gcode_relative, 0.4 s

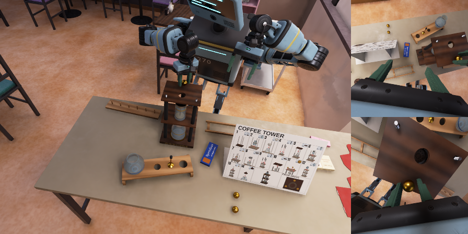R 499 -40 365, 0 0 -100, 80 -60 0, 39. L 451 198 471, 43 -6 -90, -16 -99 -1, 87. Base. Camera 1260 225 993, -62 -24 -74, -41 91 5

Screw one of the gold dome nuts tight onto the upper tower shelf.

T1 G91 G1 X-0.1 Y0.1 Z-0.4 A0.0 B0.1 C-0.9 S25.1
